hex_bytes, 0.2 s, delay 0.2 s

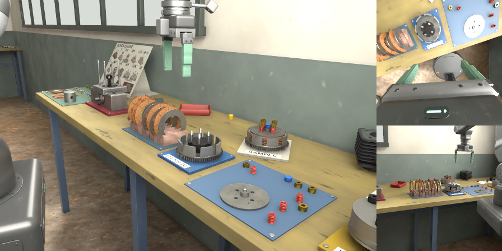R -28 95 741, 0 100 0, 41 0 -91, 110. Base. Camera 360, 0 31 95, 100 -2 0

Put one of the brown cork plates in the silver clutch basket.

8137828277FF7FD7E45D1800800800
